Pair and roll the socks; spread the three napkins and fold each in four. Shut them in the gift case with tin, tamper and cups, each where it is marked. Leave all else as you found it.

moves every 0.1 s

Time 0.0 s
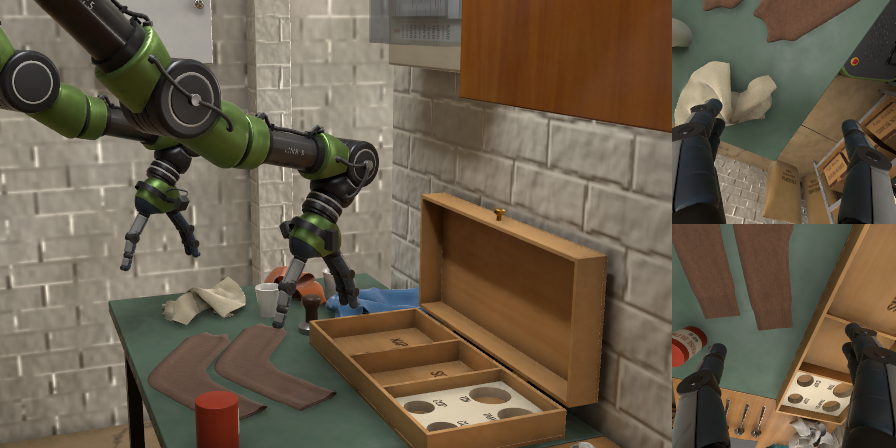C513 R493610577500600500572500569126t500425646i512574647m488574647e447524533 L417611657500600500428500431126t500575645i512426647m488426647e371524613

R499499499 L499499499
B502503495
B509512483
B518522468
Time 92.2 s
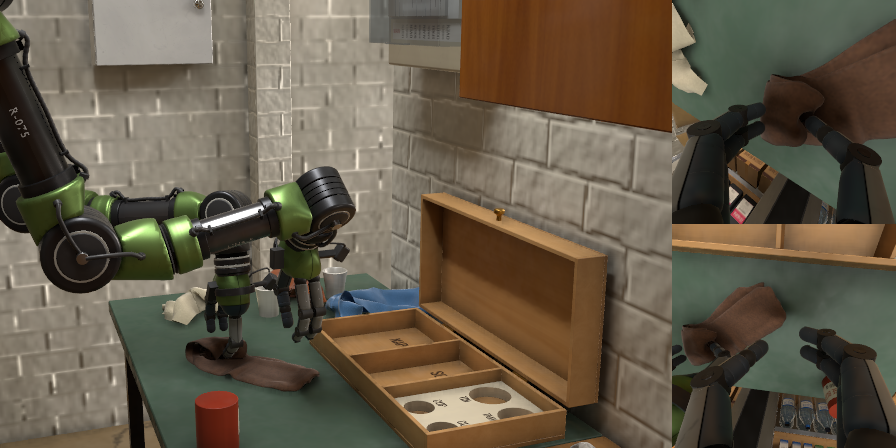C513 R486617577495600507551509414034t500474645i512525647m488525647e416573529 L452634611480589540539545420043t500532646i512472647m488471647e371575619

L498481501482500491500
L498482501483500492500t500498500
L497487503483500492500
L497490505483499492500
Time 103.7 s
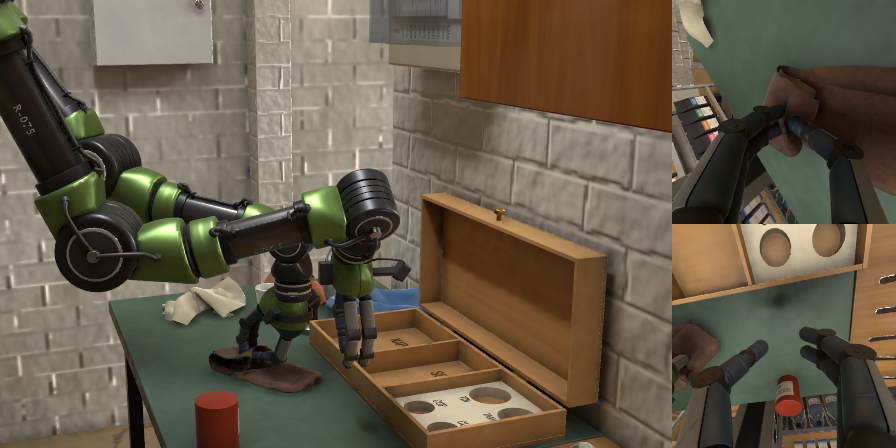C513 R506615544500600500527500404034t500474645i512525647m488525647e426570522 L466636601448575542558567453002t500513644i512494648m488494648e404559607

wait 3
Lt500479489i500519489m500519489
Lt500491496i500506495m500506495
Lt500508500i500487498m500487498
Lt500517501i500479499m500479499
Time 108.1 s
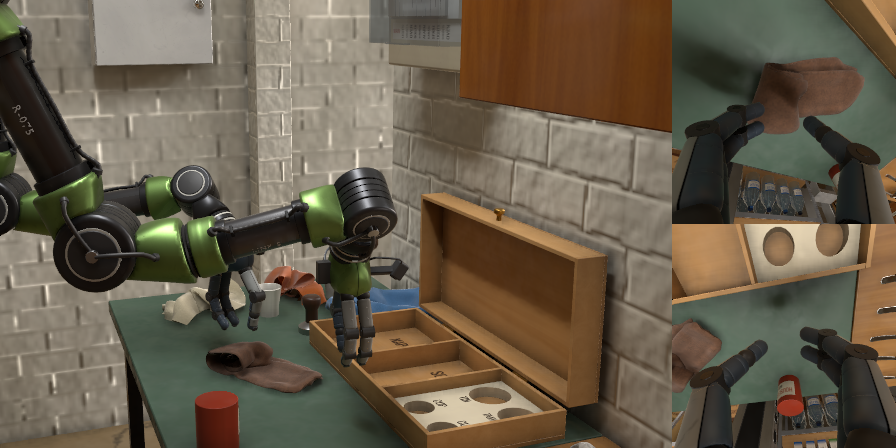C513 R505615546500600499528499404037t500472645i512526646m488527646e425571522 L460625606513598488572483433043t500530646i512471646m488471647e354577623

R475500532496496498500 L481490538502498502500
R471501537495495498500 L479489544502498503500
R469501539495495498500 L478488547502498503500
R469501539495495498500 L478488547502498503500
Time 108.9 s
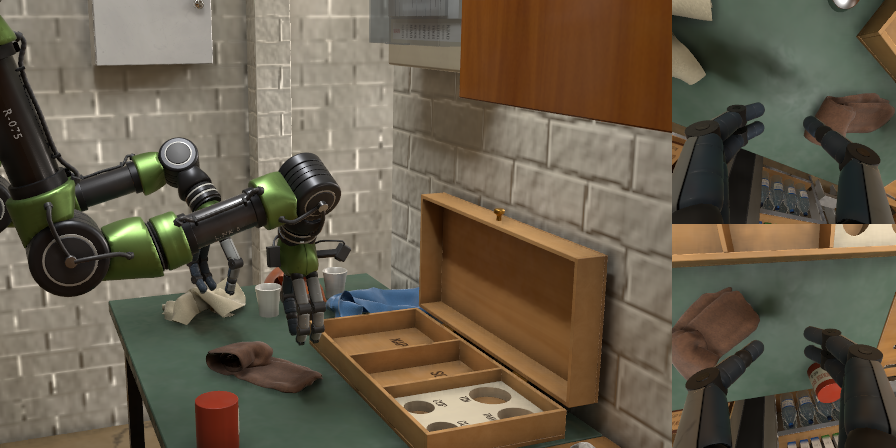C513 R487616571505599488538486408044t500469645i512530647m488530647e412574529 L447618636508599493576489436043t500530646i512471646m488471647e349577622

R467504542495495498500 L480489547503498503500
R466505542494494497500 L481489547503498503500
R467506542493493496500 L481489547503498503500
R467508541493493495500 L482489547503498503500
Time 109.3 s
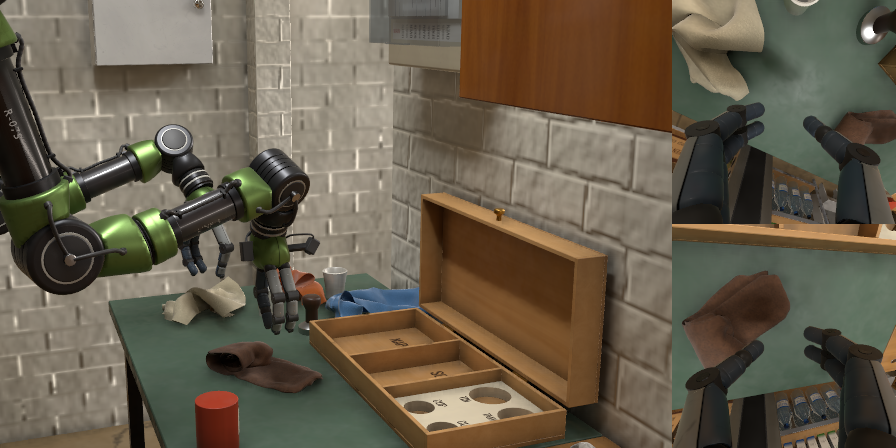C513 R476618585510598480543478413044t500469645i512530647m488530647e408575532 L441614652505600496578493437043t500530646i512471646m488471647e351578623

R467510540492493495500 L482489547502498503500
R467512540492493495500 L484490544502498503500
R468514540492493495500 L485491541503498503500
R469519539492494495500 L487494535
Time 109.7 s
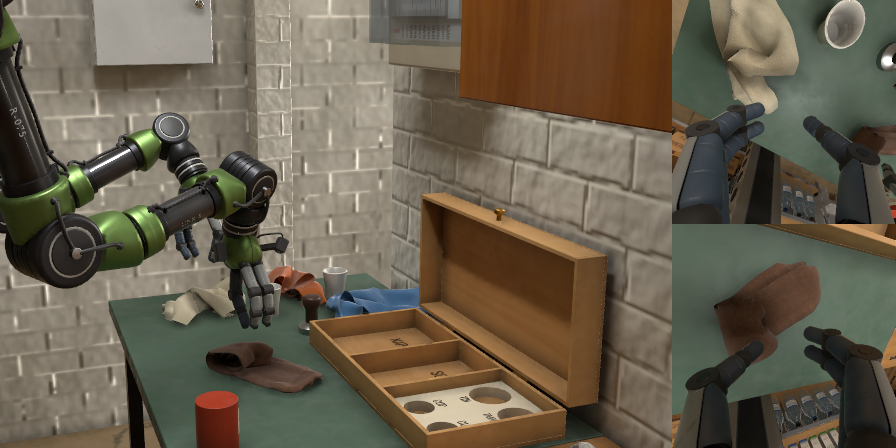C513 R465622599518594472549467419044t500469645i512530647m488530647e406574537 L435611667502600498579497439043t500530646i512471646m488471647e355577626

R471524537492495495500 L489496528502499502500
R476531532493497495500 L490499521
R481535525493498496500 L493499516
R490534512496499497500 L495499510
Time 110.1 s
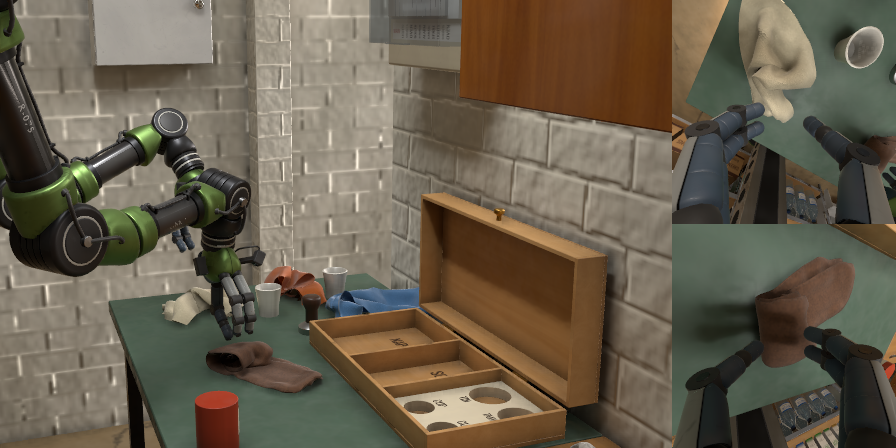C513 R457632610524590464550456425044t500469645i512530647m488530647e406573544 L432610676501600499580499440043t500530646i512471646m488471647e357577629

R498527500
R502517495
hold
hold
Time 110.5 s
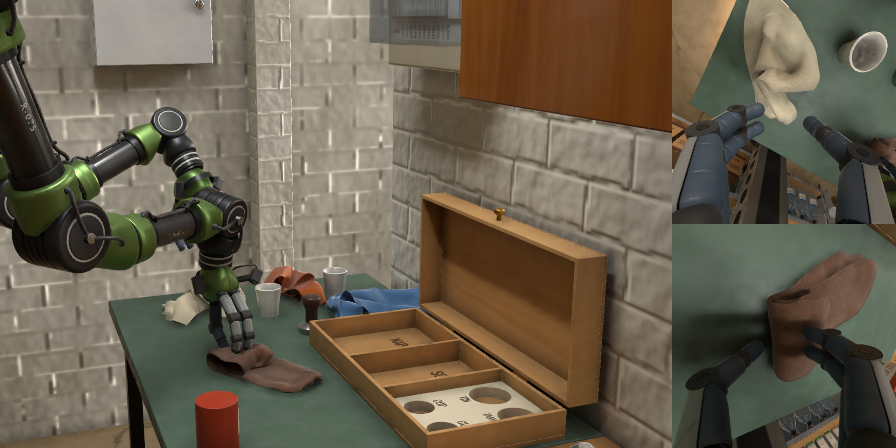C513 R457639610526589462550454426044t500469645i512530647m488530647e406572545 L431610678500600499580499440043t500530646i512471646m488471647e357577630

hold
hold
hold
hold
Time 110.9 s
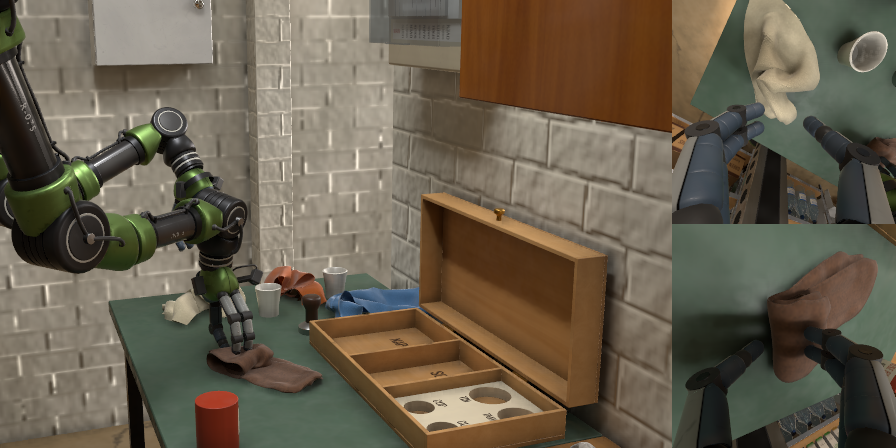C513 R457639610526589462550455426044t500469645i512530647m488530647e406572545 L431610678500600499580499440043t500530646i512471646m488471647e357577630

R500500498 L500499498
R500500497 L500499497
Ri500500499
L500499498
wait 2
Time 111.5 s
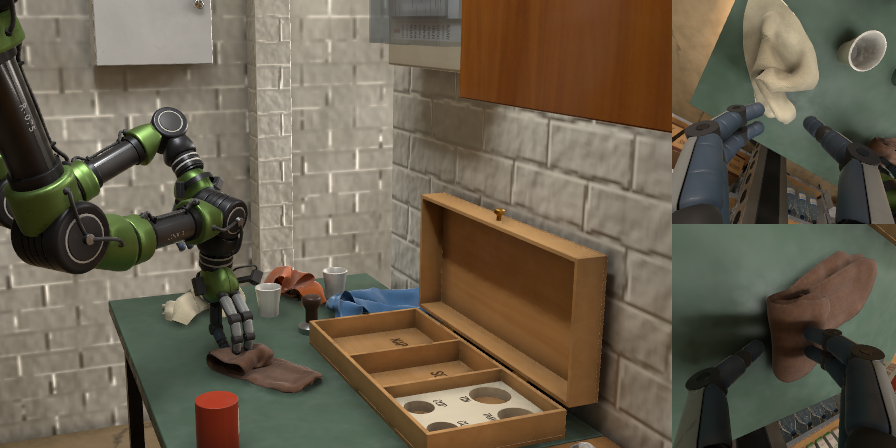C513 R457639610526589463550455426044t500469645i512530646m488530647e406573545 L431610677500600499580499440043t500530646i512471646m488471647e357577630

Rt500505501i500496501m500495500
R500501498t500505500
R500502498t500505500m500495500
R500502498t500506500i500495500m500495500
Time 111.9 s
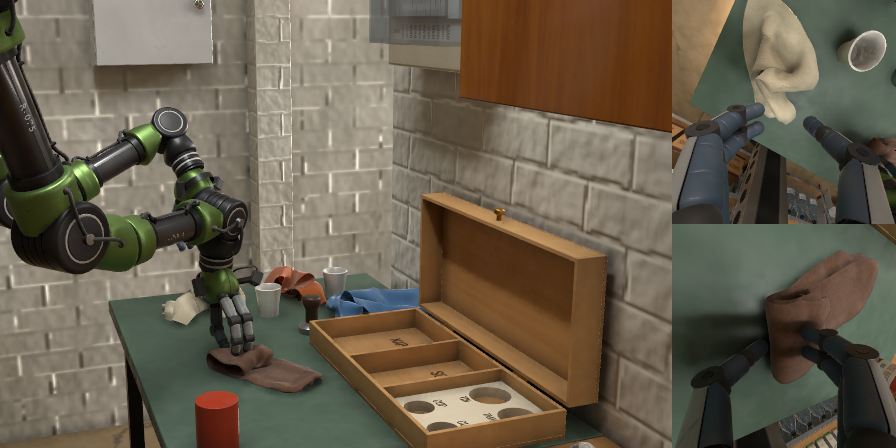C513 R457640610526589462550455426035t500474646i512526647m488526647e406573545 L431610677500600499580499440043t500530646i512471646m488471647e357577630

R500502498t500505500i500495500m500495500
R500502498t500505500i500495500m500495500
R500502497t500505500i500495500m500495500
R501502497t500505500i500495500m500494500
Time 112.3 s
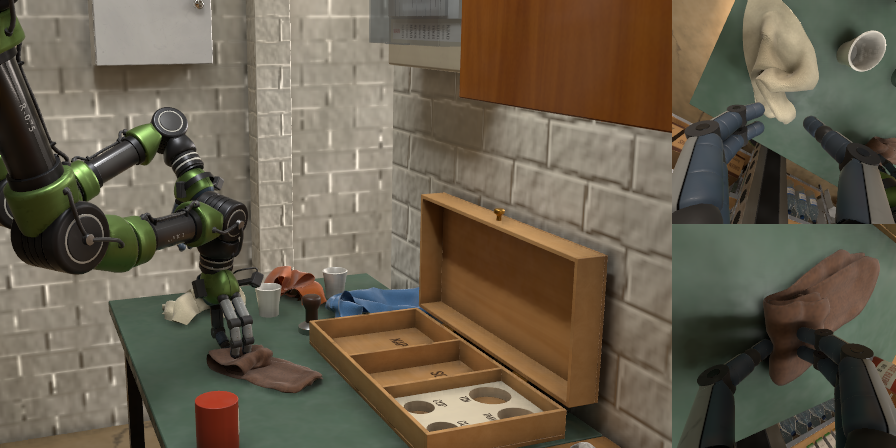C513 R457640609526589462550455426024t500480646i512522647m488521647e406573545 L431610677500600499580499440043t500530646i512471646m488471647e357577630

R501502497t500505500i500494500m500494500
R500503498t500506500i500494500m500494500
R500503498t500506500i500494500m500493500
R500503498t500506499i500493499m500493499
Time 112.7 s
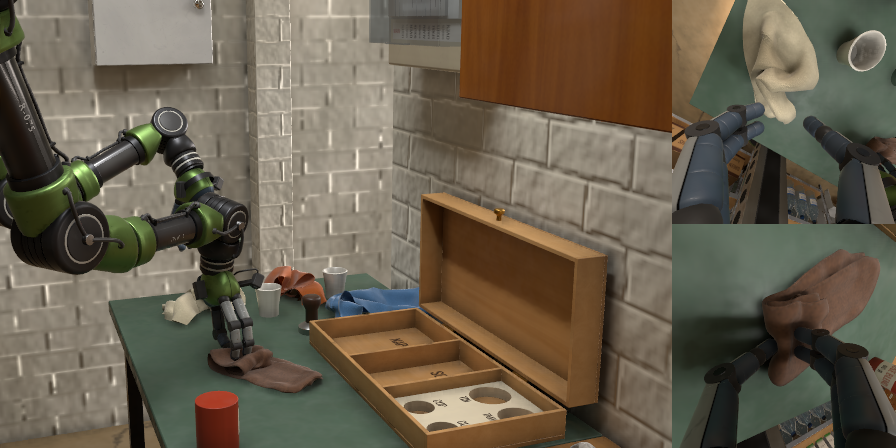C513 R458641609526589462550454426016t500485646i512519648m488518648e406573545 L431610677500600499580499440043t500530646i512471646m488471647e357577630

Rt500506500i500497499m500492499
Rt500506500m500497499
Rt500506500
Rt500506497i500492498m500491497
Rt500515492i500484495m500483494
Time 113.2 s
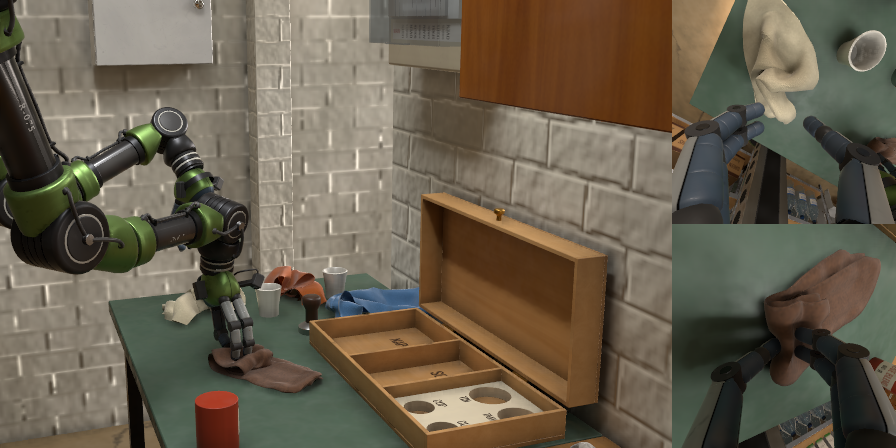C513 R458641609526589462550454426013t500489647i512520648m488518648e406573545 L431610677500600499580499440043t500530646i512471646m488471647e358577630

Rt500522487i500478492m500476491
Rt500522487i500477491m500475490
hold
Rm500477490
hold
R499502499501500501500
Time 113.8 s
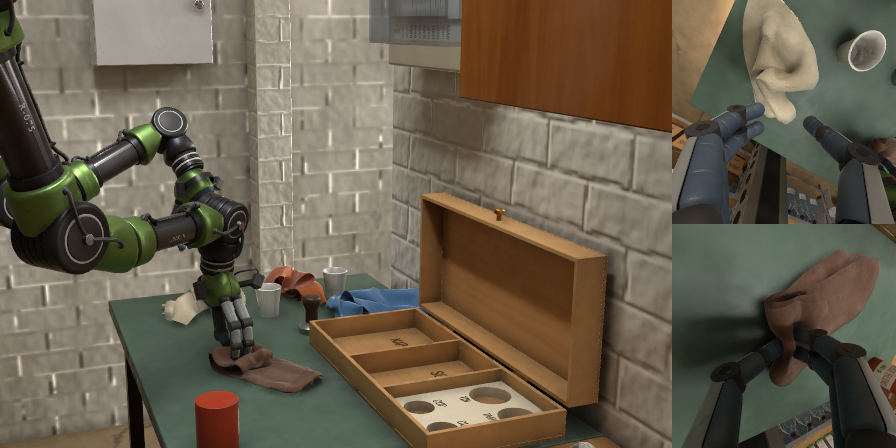C513 R458641609526589462549454426006t500493644i512517647m488516647e406573545 L431610677500600499580499440043t500530646i512471646m488471647e358577630

R499498498503500503500
R500493498507499505500
R500488498511499507500
R501485498513498509500
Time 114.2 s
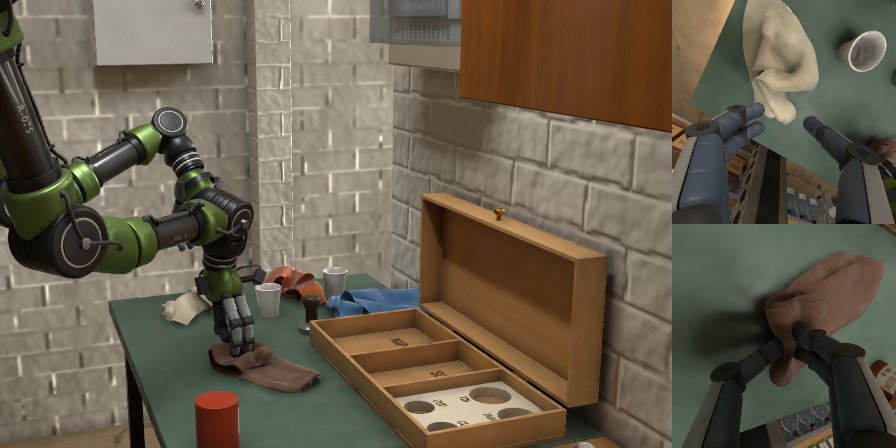C513 R458638609521593469552463423006t500493644i512516647m488515647e405573542 L432610677500600499580499440043t500530646i512471646m488471647e358577630

R501483498514498510500
R501484497515497511500
R502486497514497511500
R504488495514496511500
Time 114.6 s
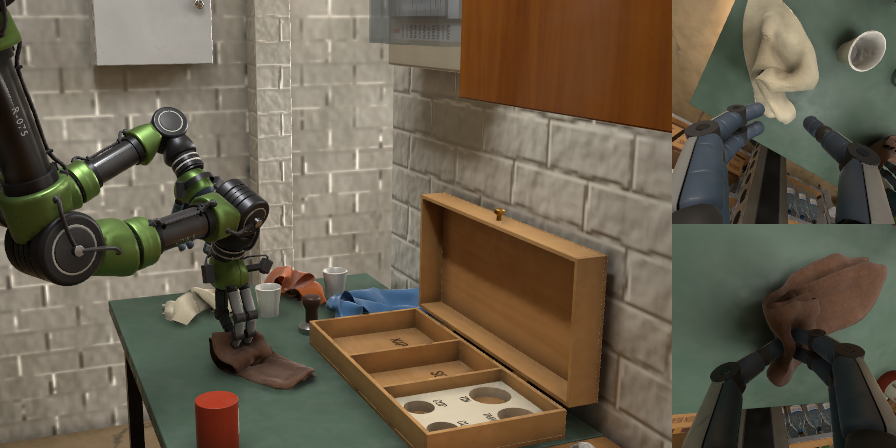C513 R458633608510598486558483421005t500493644i512515647m488515647e405574538 L431610677500600499580499440043t500530646i512471646m488471647e357577630

R506490494514496511500
R508491491514495511500
R509492489513495511500
R511493487513495511500
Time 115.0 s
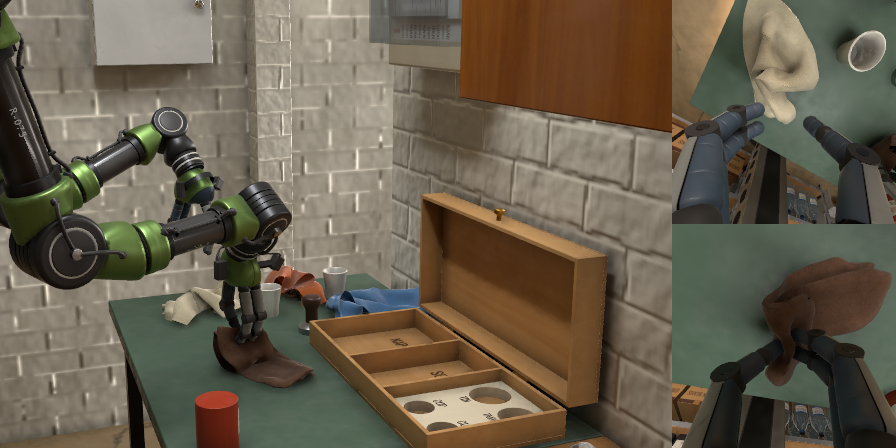C513 R461631606498600502564503423005t500492644i512515646m488514647e407574535 L431610677500600499580499440043t500530646i512471646m488471647e357577630

R512494485513496511500
R513495485513496510500
R511497487511497508500
R508497490508497506500
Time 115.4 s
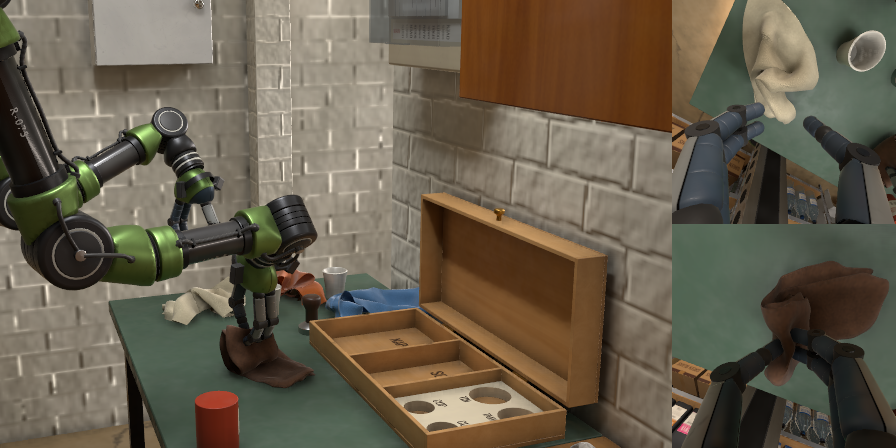C513 R465629602486598516566521427005t500492644i512515646m488514647e411574533 L432610677500600499580499440043t500530646i512471646m488471647e357577630

hold
R502499497
hold
hold
hold
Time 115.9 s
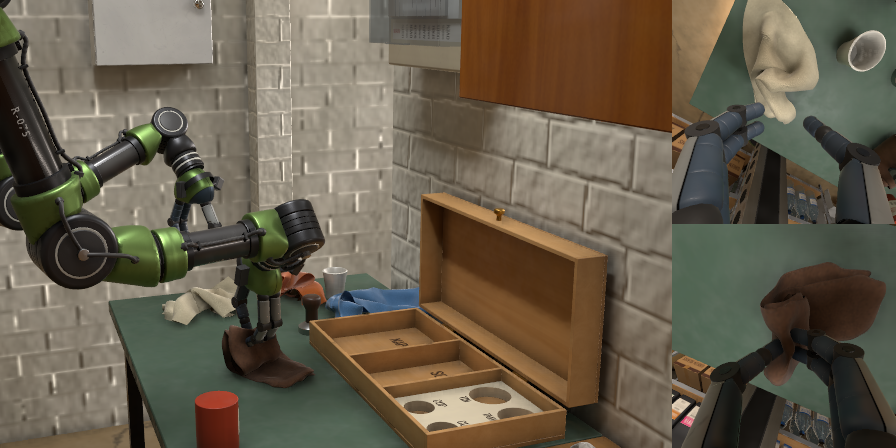C513 R465629601484597518566524429005t500492644i512514646m488514647e412574533 L431610677500600499580499440043t500530646i512471646m488471647e357577630

hold
R502500497502499502500
R505500495504497505500
R509501491507496508500
R513502489509494510500
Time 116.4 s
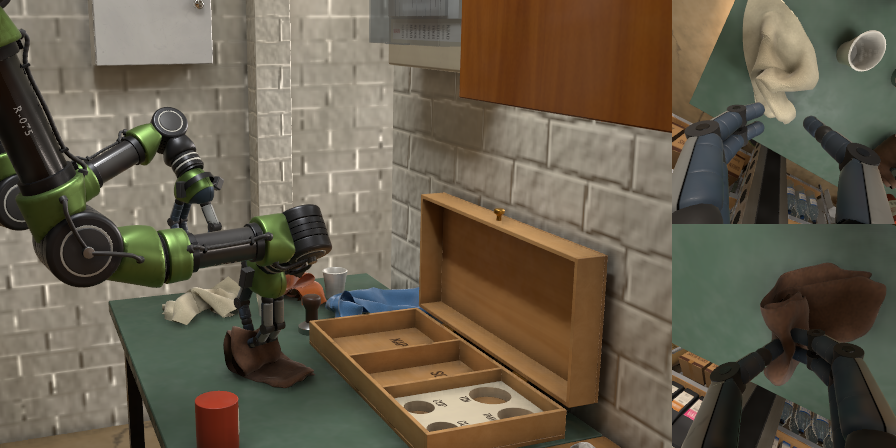C513 R467629600479596521567530431004t500492644i512514646m488514647e415573534 L431610677500600499580499440043t500530646i512471646m488471647e357577630

R514503488511493511500
R515503488512493512500
R515505488511493512500
R514506488511494512500
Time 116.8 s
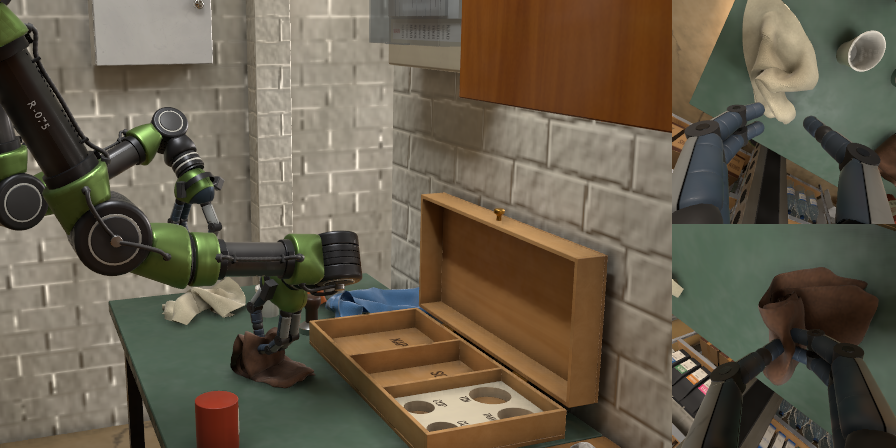C513 R472631596464588531566547442004t500492644i512514646m488513646e426569535 L432610677500600499580499440043t500530646i512471646m488471647e357577630

R513509489510494512500
R512511490509495512500
R510510493508496510500
R506506494505497507500e555454514
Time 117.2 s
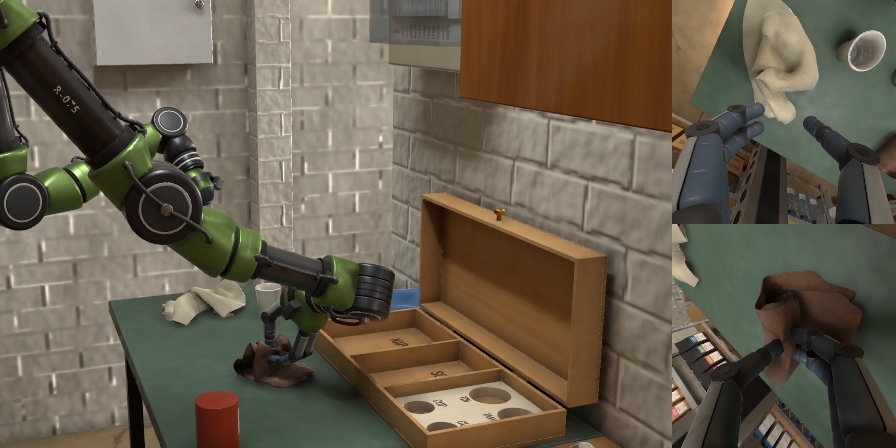C513 R476634593451578538562562452004t500492644i512514646m488513646e444557539 L431610677500600499580499440043t500530646i512471646m488471647e357577630

R501502495503498504500e539465510
Re520480506
hold
hold
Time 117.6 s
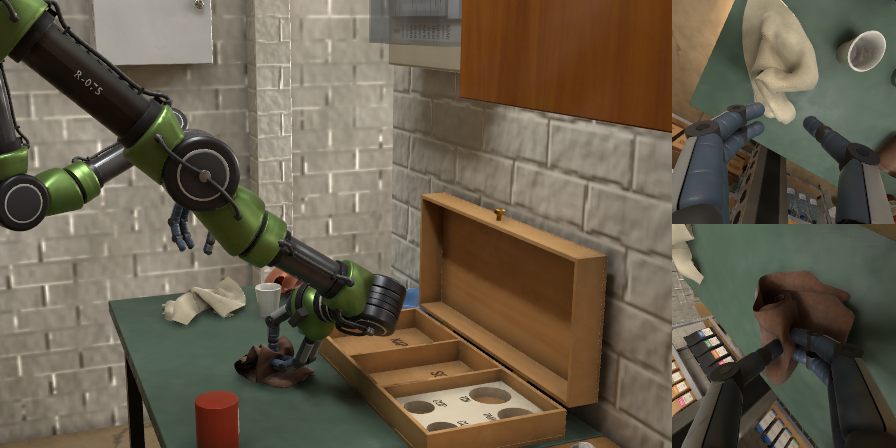C513 R477635592447575539560566455004t500492644i512514646m488513646e454549541 L432610677500600499580499440043t500530646i512471646m488471647e357577630

hold
hold
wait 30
Rt500514492i500488495m500486494
Rt500496499i500502499m500501499
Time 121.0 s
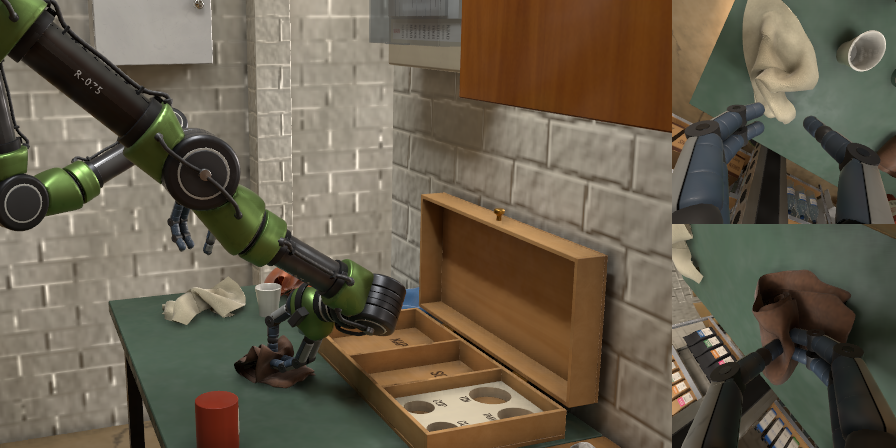C513 R477635592447576539561566455004t500492644i512514646m488513646e454549541 L431610677500600499580499440043t500530646i512471646m488471647e357577630

Rt500478501i500516500m500516500
Rt500474502i500520501m500520501
Rt500474501i500519501m500520500
Rt500489500i500509500m500510500
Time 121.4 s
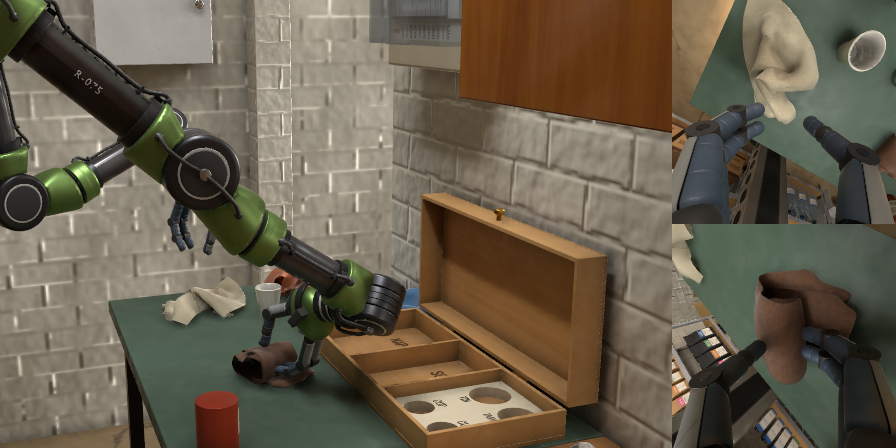C513 R477635592447576539561566455045t500468646i512531647m488530647e454549541 L431610677500600499580499440043t500530646i512471646m488471647e357577630

Rt500497500
Rt500502500
R498498500500500499500i500499500
R498498500499500498500
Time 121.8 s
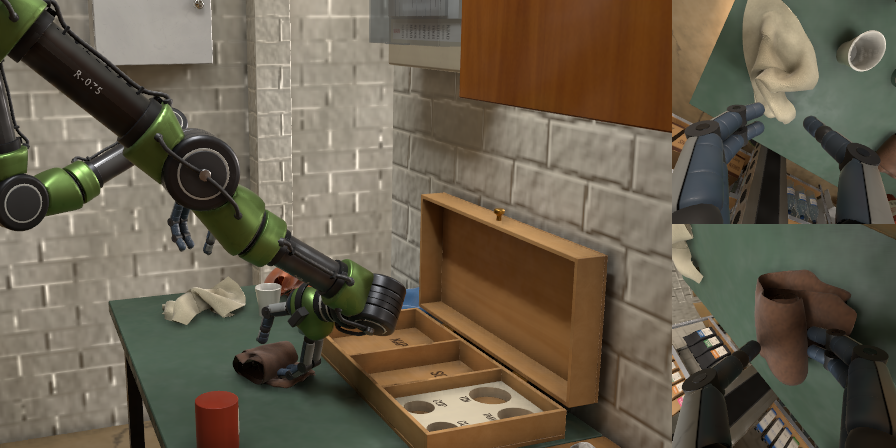C513 R477635592447576539561565455051t500465645i512533646m488533646e453549541 L432610677500600499580499440043t500530646i512471646m488471647e357577630

R497498500498500497500
R496497500497500496500
R495496500497500495500
R495496501496500494500
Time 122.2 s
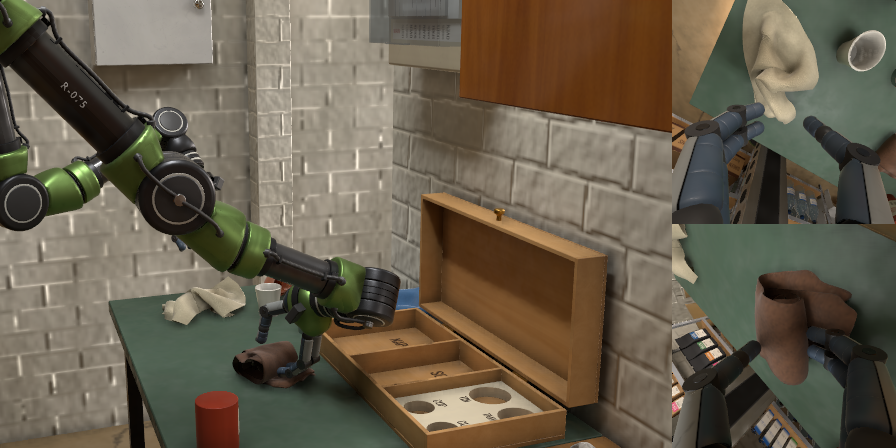C513 R476635593451579536563561453050t500466645i512533646m488533646e444558539 L431610677500600499580499440043t500530646i512471646m488471647e357577630

R496496501495500494500
R497497501495500493500
R499497499495500493500
R503498496495500492500
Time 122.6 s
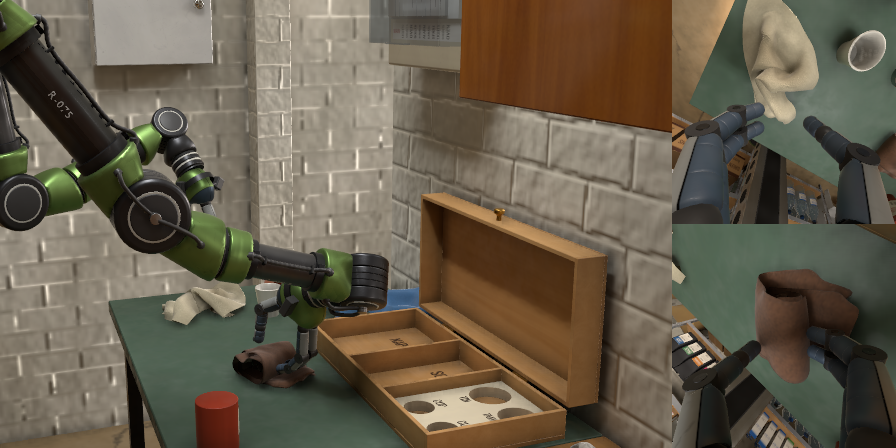C513 R476634593457585531568553450050t500466645i512533646m488533646e437563538 L431610677500600499580499440043t500530646i512471646m488471647e357577630

R507496494493501491500
R509495492492501488500
R507491493490502486500
R504486495489503485500
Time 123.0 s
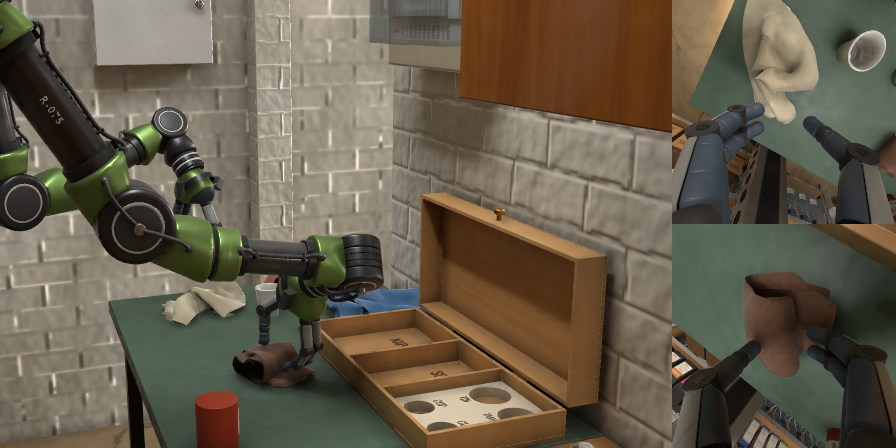C513 R479633591469592524573539445050t500466645i512533646m488533646e431566536 L432610677500600499580499440043t500530646i512471646m488471647e357577630

R500481498488505485500
R499477500488505485500
R497478502488506485500
R495481504488505485500
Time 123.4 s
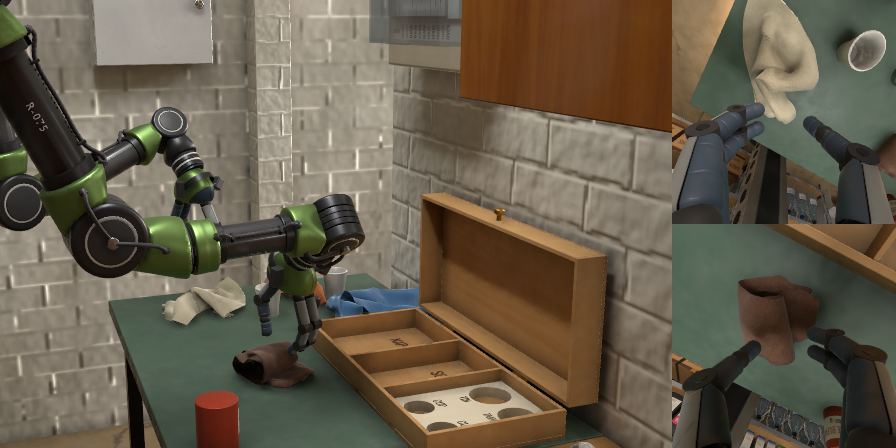C513 R479626590487598511575518436050t500466645i512533646m488533646e422571535 L431610677500600499580499440043t500530646i512471646m488471647e357577630

R490485508488506486500
R485487512488505487500
R484490514490505489500
R485493513492504491500
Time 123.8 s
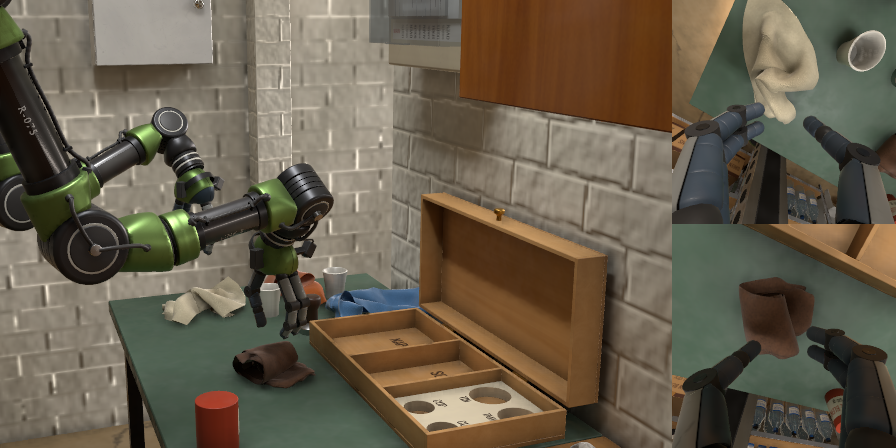C513 R476622594502600498572497431050t500466645i512533646m488533646e415573536 L431610677500600499580499440043t500530646i512471646m488471647e358577630

R490496508495502494500
R494498504
hold
hold
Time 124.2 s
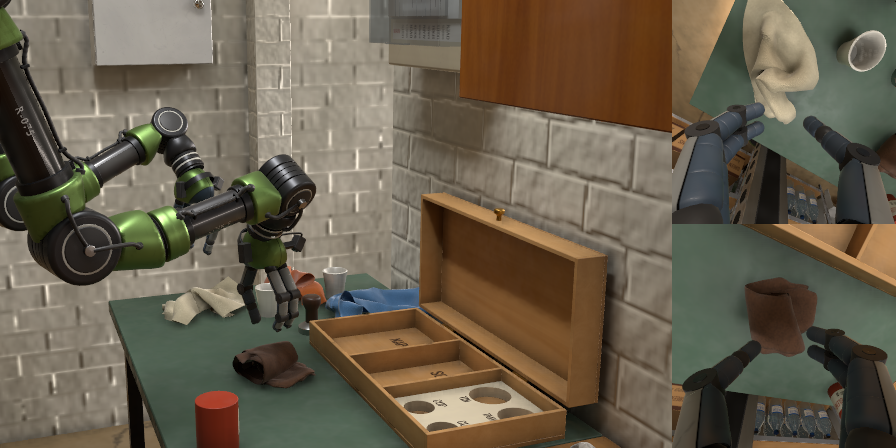C513 R473621596507599493570490430050t500466645i512533646m488533646e413573536 L431610677500600499580499440043t500530646i512471646m488471647e358577630

R499500499
hold
hold
R497500503498500498500
R494501508497500497500
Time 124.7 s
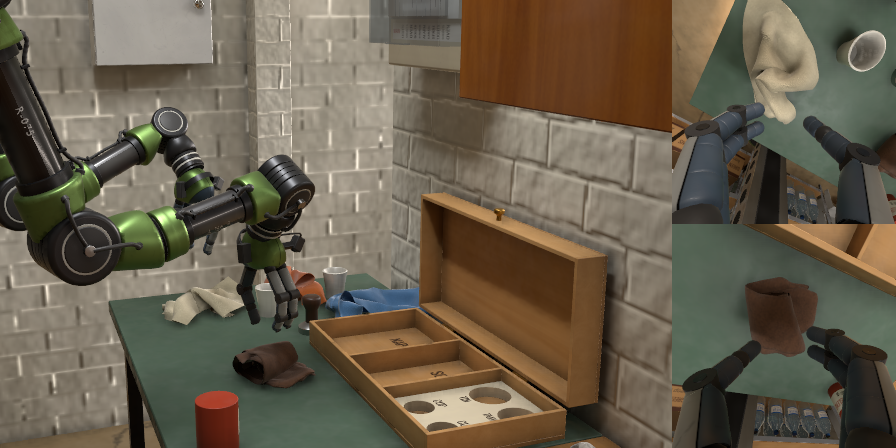C513 R473621596508599492570488430050t500466645i512533646m488533646e412573536 L431610677500600499580499440043t500530646i512471646m488471647e358577630

R489503515494499494500
R486506519492498491500
R485512520490497488500
R487518517488497487500
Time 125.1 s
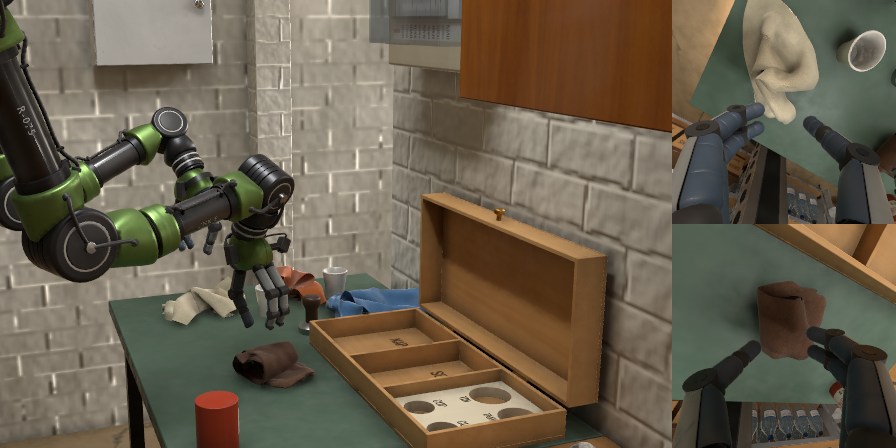C513 R469624602519597482570474433050t500466645i512533646m488533646e410573539 L431610677500600499580499440043t500530646i512471646m488471647e358577630

R490523512488498487500
R494526508488498487500
R498527503491498490500
R501527498
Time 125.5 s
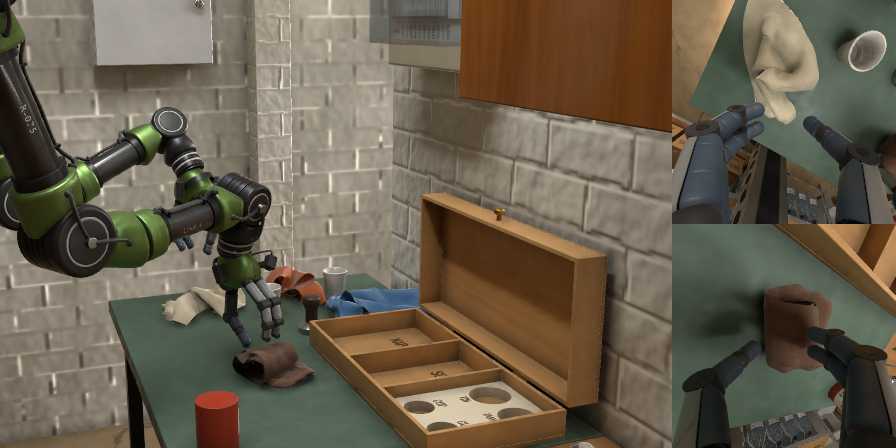C513 R468633605532590470567456439050t500466645i512533646m488533646e408573543 L431610677500600499580499440043t500530646i512471646m488471647e358577630

R503522496498499497500
R503517495
R503510496
hold
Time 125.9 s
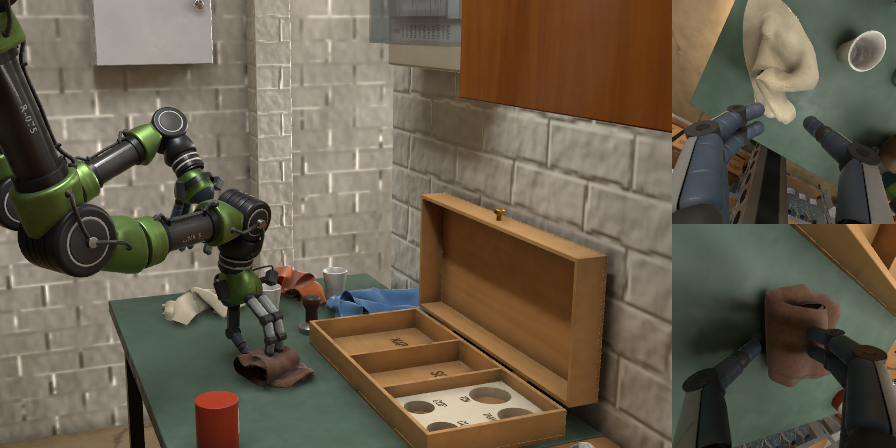C513 R469638604533589470566455440050t500466645i512533646m488533646e408573543 L431610677500600499580499440043t500530646i512471646m488471647e358577630

hold
R499500499
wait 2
R500500499t500503500i500497500m500497500
R500501498t500505500i500495500m500495500
R501501498t500505500
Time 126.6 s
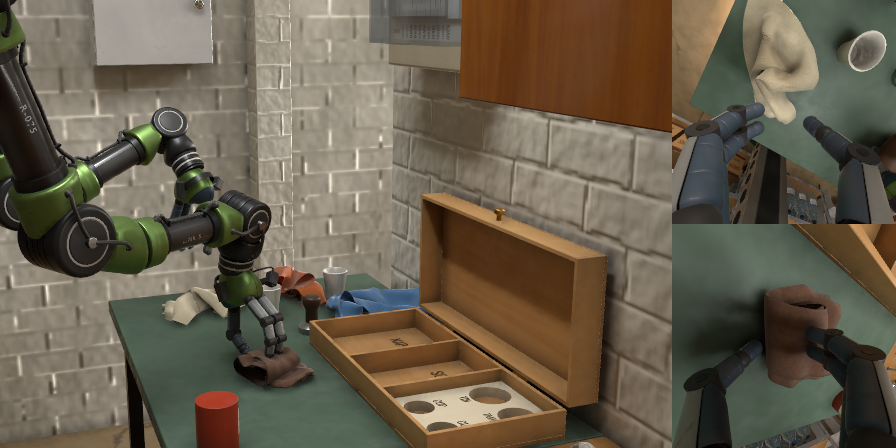C513 R469639604534589470566455440046t500468645i512531646m488532646e408573543 L431610677500600499580499440043t500530646i512471646m488471647e358577630

R501501498t500505500i500495500m500495500
R501501498t500505500i500496500m500495500
R501501498t500505500i500496500m500495500
R501502498t500505500i500496500m500495500
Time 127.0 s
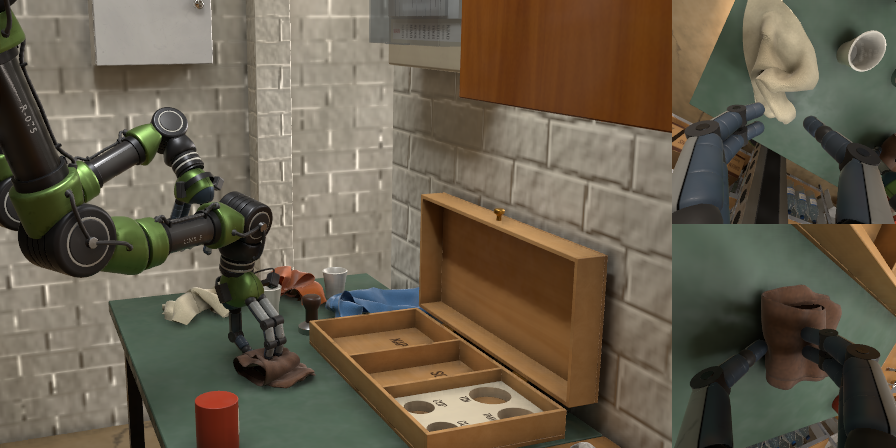C513 R470639603534589470566455440036t500474645i512526646m488527646e408573543 L431610677500600499580499440043t500530646i512471646m488471647e358577630

R501502498t500505500i500496500m500495500
R501502498t500505500i500496500m500495500
Rt500505500i500496500m500495500
R501502497t500505500i500496500m500495500
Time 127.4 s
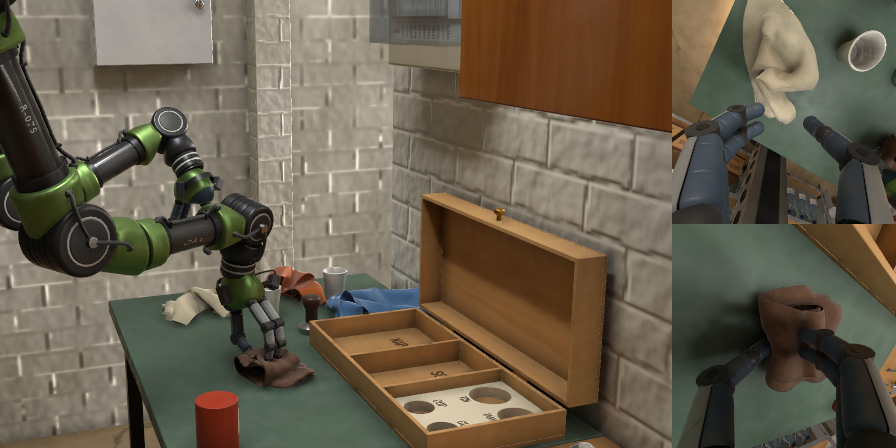C513 R470640603534589470566455440027t500479646i512522646m488523647e409573543 L431610677500600499580499440043t500530646i512471646m488471647e358577630

Rt500505500i500496500m500494500
R501502497t500505500i500495500m500494500
R501502498t500506500i500495500m500493500
Rt500506499i500495500m500493499
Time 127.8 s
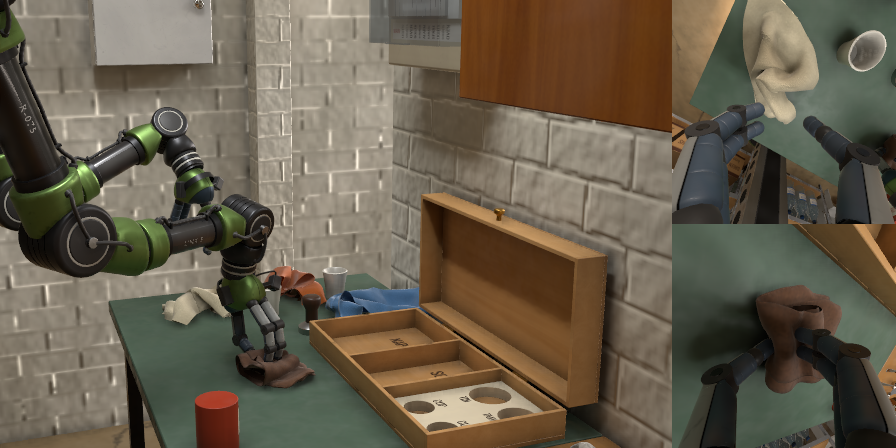C513 R471640603534589470566455440021t500482646i512520647m488521648e409573543 L431610677500600499580499440043t500530646i512471646m488471647e358577630

R500502498t500507499i500494500m500497499
Rt500501499i500494499
Ri500493499
Rt500506498i500494498m500493498
Rt500516494i500488496m500486496
Rt500524488i500481492m500480492
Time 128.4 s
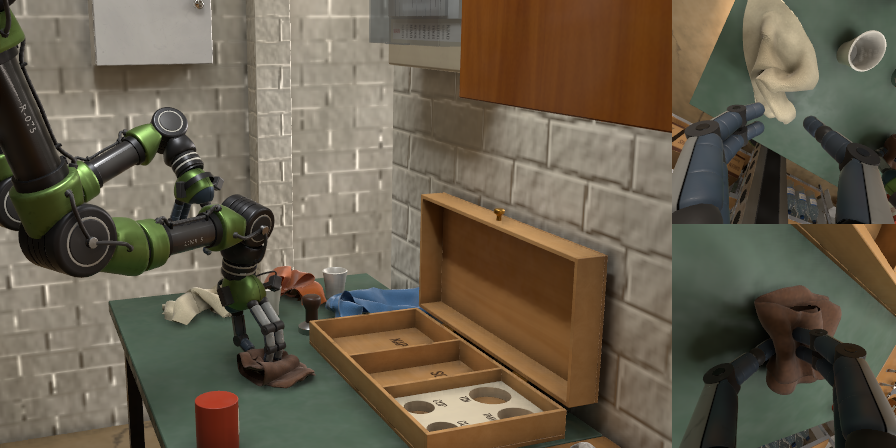C513 R471640602534589470566455440015t500486645i512517647m488519647e409573543 L431610677500600499580499440043t500530646i512471646m488471647e358577630

Rt500524487i500480491m500479491
Rt500521489m500480492
hold
R499501499501500501500
R499500498503500504500
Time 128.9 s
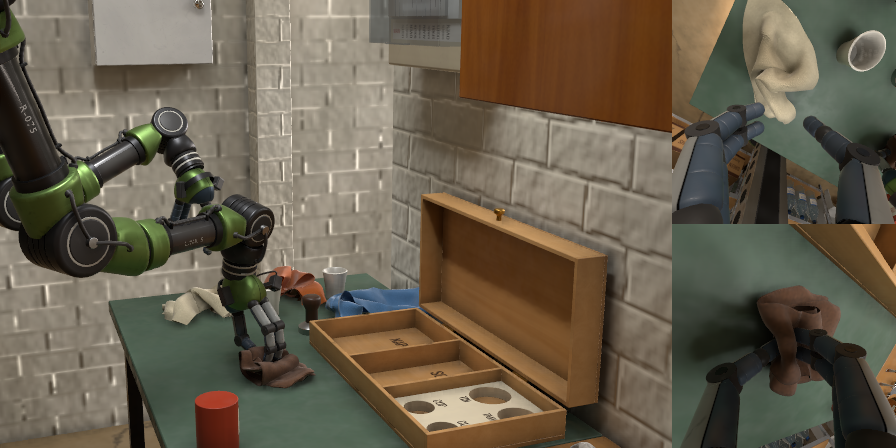C513 R471640602534589470566455440010t500490643i512516647m488518646e409573543 L431610677500600499580499440043t500530646i512471646m488471647e358577630

R500498497507501507500
R501493496511501512500
R501487496514501515500
R502481495515501517500
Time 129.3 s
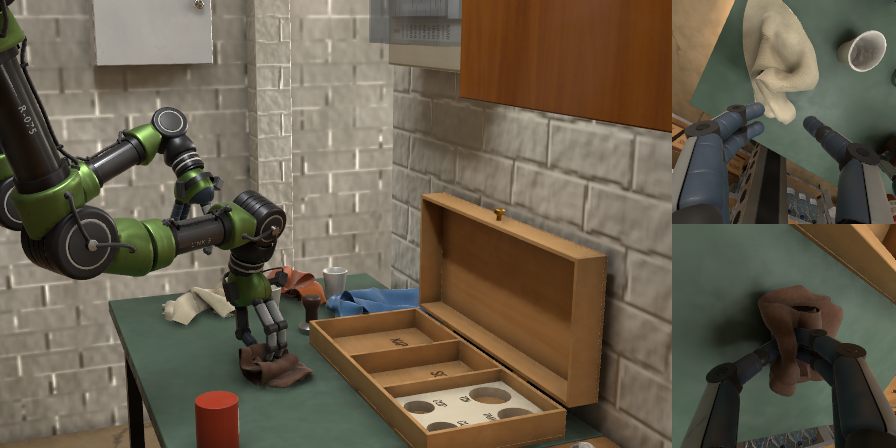C513 R471638602523595479570468436009t500490643i512516646m488517646e410573541 L431610677500600499580499440043t500530646i512471646m488471647e358577630

R503475494516502517500
R503471493516502517500
R505467492514503515500
R507462491511505511500
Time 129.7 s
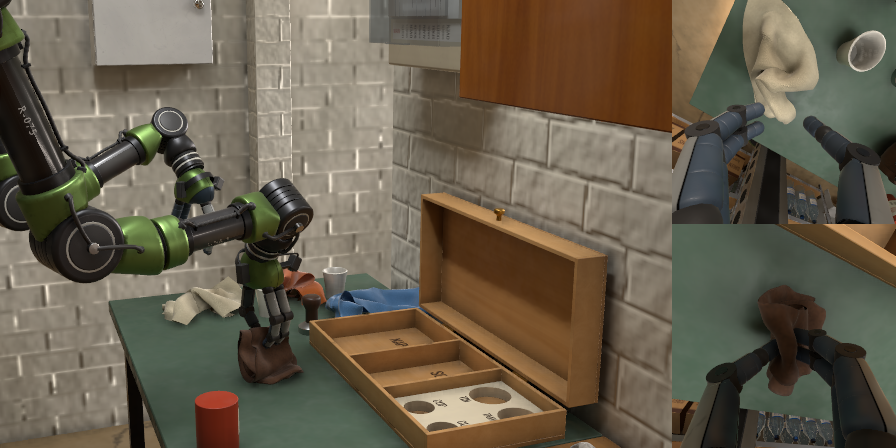C513 R472629600504600496572494431009t500490644i512515646m488516646e413573538 L431610677500600499580499440043t500530646i512471646m488471647e358577630

R511459490508507507500
R514458490505507505500
R516458489504507504500
R519459489503507503500
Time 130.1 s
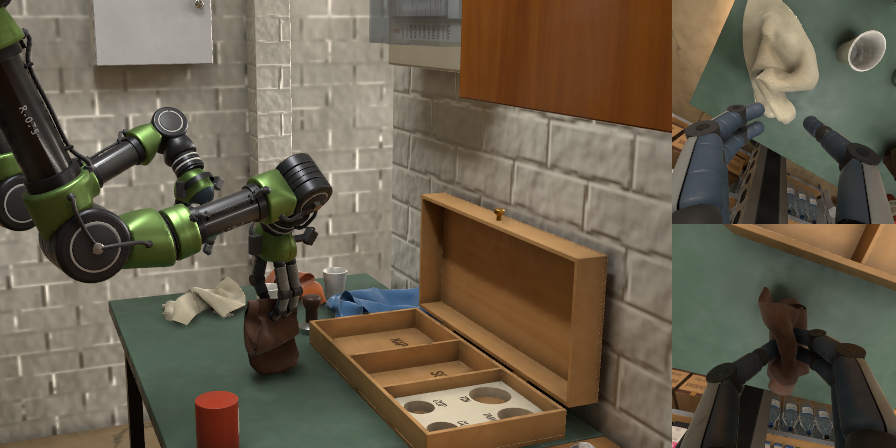C513 R476616598497600504566505425009t500490644i512515646m488516646e417572536 L431610677500600499580499440043t500530646i512471646m488471647e357577630

R522461488503507503500
R525464487503508502500i500482493
R529467485504508501500
R532472484503508499500
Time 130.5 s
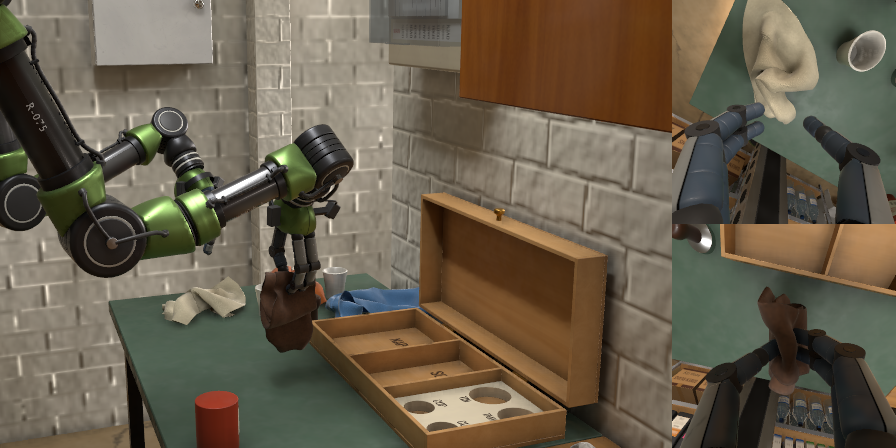C513 R484603593495600508559510420009t500490644i512515646m488516646e423570536 L431610677500600499580499440043t500530646i512471646m488471647e357577630

R535475484503508498500
R537478484503508497500
R538480484503508496500
R539483485503507496500
